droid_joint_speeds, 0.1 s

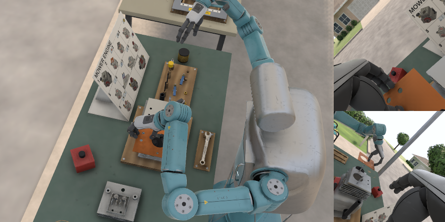R joints 82 79 -24 94 128 -90 -33, 446 -369 1126, 16 30 -94, 45 83 34, 96, tips 15 -12 123, 21 106 124, 4 106 125. L joints 109 25 -69 107 64 -102 71, 544 68 1022, -1 0 -100, -100 5 1, 39, tips 15 -20 124, 21 -73 125, 4 -76 125. Torso joints 185. Base. Camera 459 779 2169, 1 -59 -81, -99 -14 9

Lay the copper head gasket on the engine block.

[-0.03, 0.00, -0.01, -0.01, 0.00, 0.02, -0.02, 0.00, 0.000, 0.000, 0.000, 0.000, 0.000, 0.000, 0.000, 0.000, 0.000, 0.17, -0.63, -0.12, -0.52, -0.03, -0.01, 0.14, 0.74, 0.000, 0.000, 0.000, 0.000, 0.000, 0.000, 0.000, 0.000, 0.000, 0.007, 0.000, 0.000, 0.00]
